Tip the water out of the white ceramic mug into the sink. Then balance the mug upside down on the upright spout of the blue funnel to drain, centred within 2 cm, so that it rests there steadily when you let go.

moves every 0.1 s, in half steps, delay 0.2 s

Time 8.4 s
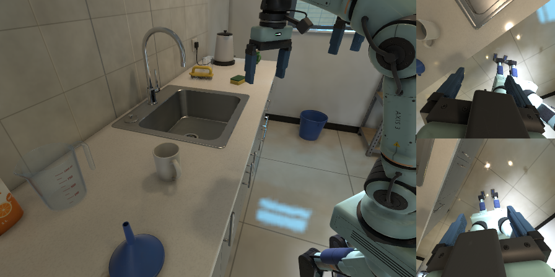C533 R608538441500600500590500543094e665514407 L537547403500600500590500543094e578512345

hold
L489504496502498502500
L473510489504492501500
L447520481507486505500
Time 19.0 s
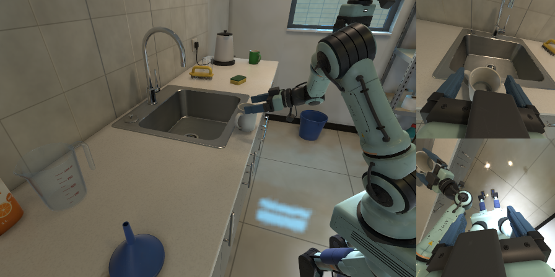C533 R608537441500600500590500543094e665514407 L538590454412533534536500593094e570523376

L492544500504458526500
L486548501504460528500
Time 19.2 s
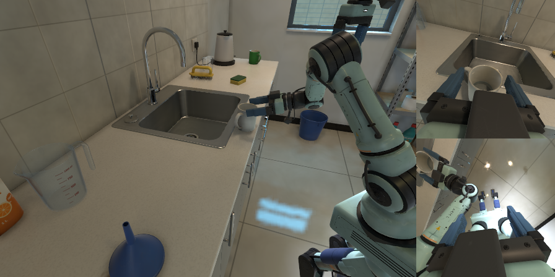C533 R608538441500600500590500543094e665514407 L538593454406526523524500597094e571528385

L477550499502464528500e521580588
L475546499500474529500e526570572
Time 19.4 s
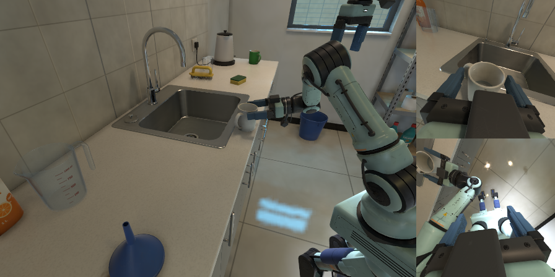C533 R608537441500600500590500543094e665514407 L537597454402518512512500599094e572534394

L477536499499486525500e526550552
L484524499500494518500e519534531
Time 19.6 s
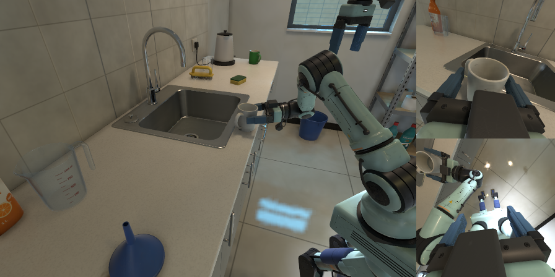C533 R608538441500600500590500543094e665514407 L535601454401510501501500600094e573542402

L492512500
hold
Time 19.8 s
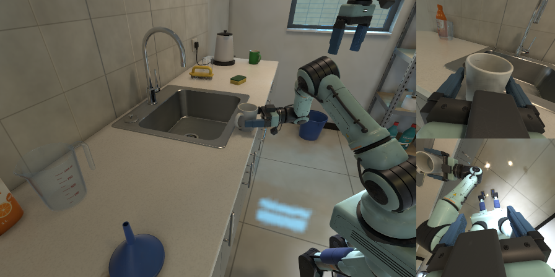C533 R608538441500600500590500543094e665513407 L533605454400503497497500600094e576547407

hold
L500500500500500500474
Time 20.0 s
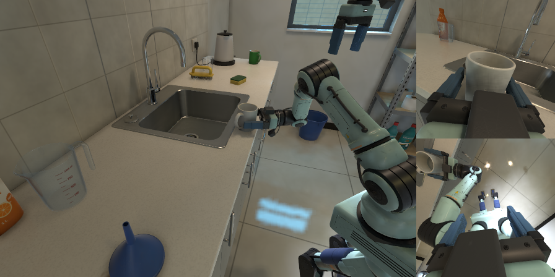C533 R608538441500600500590500543094e665514407 L533605454400500497497500600094e577549409

hold
hold
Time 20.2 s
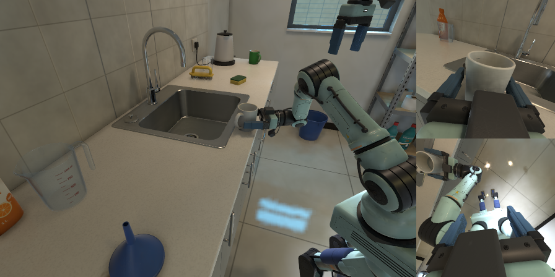C533 R608537441500600500590500543094e665514407 L533605454400500497497500600093e577549409

hold
L498494498
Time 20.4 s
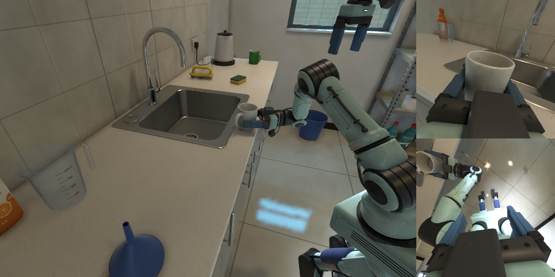C533 R608538441500600500590500543094e665514407 L533605454400500497497500600079e577549409

L498482498e513480493
L496458499500502500500e517462484
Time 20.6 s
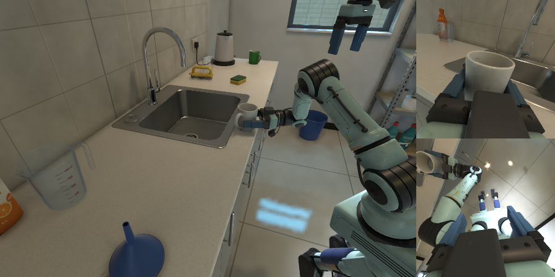C533 R608538441500600500590500543094e665514407 L533605454400500497497500600079e577549409

L492430502500504500500
L480412502500508500500
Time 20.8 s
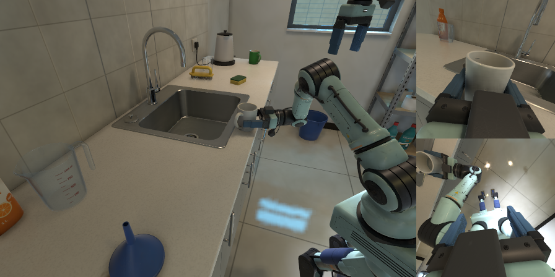C533 R608538441500600500590500543094e665514407 L532605454400500497497500600079e577548408

L460406503500510500500
L435416502498512500500
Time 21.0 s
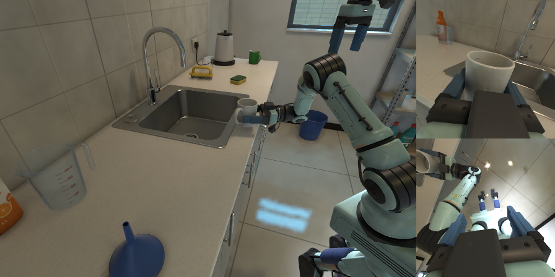C533 R608537441500600500590500543094e665514407 L532598454400500498498500600079e579544407

L415436502492512502500
L400460501484512501500
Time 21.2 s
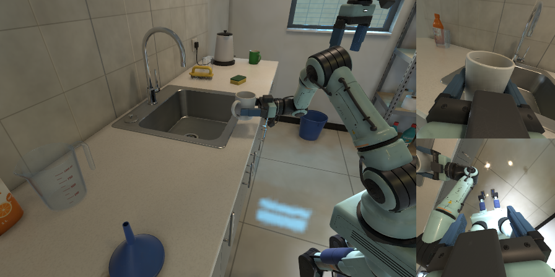C533 R608538441500600500590500543094e665514407 L528590454400500501501500600079e578539402

L394480503472510502500
L388494502466510503500
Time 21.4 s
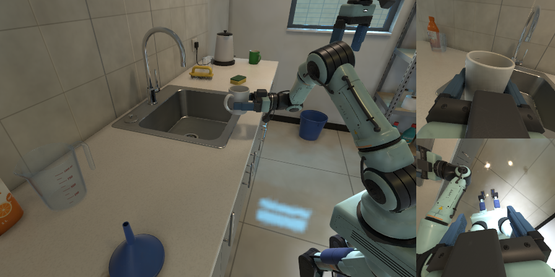C533 R608537441500600500590500543094e665514407 L523586454400500504504501600079e576535397

L386504502462508504500
L385510500466508503500
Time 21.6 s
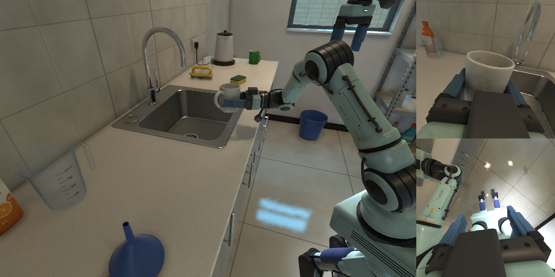C533 R608538441500600500590500543094e665514407 L514584455400500507507508599079e573534394

L389514499468506505500
L404516500474506504500
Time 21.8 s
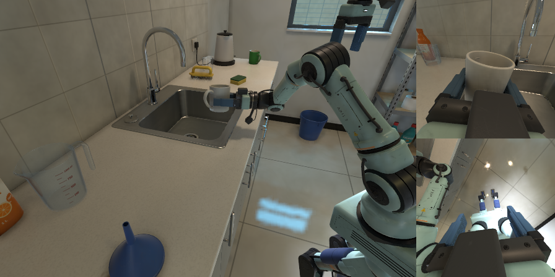C533 R608538441500600500590500543094e665514407 L502584455401500510510522597079e570535393

L422514500480504502500
L447508501488502501500
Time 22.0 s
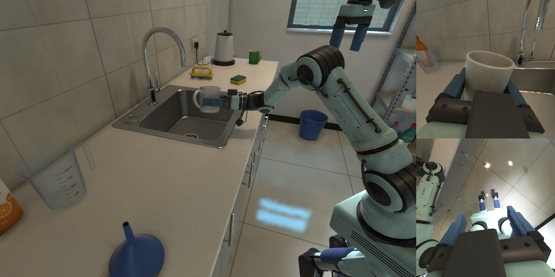C533 R608538441500600500590500543094e665514407 L492585455401500512511530595079e568536393

L471504500492502502500
hold
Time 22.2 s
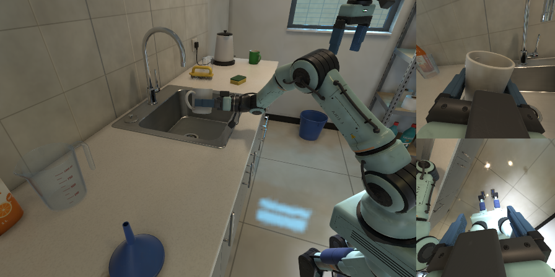C533 R608538441500600500590500543094e665514407 L486587455401500513512536593079e565538393

hold
hold
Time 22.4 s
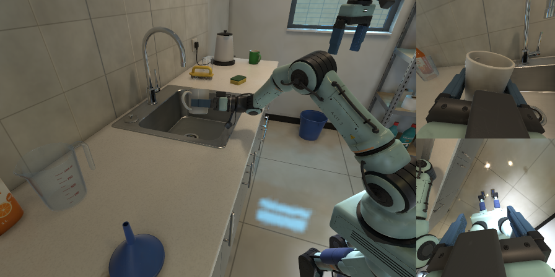C533 R608538441500600500590500543094e665514407 L483587455401500513513537592079e564540393

L500498500484500501500
L500498500464500506500
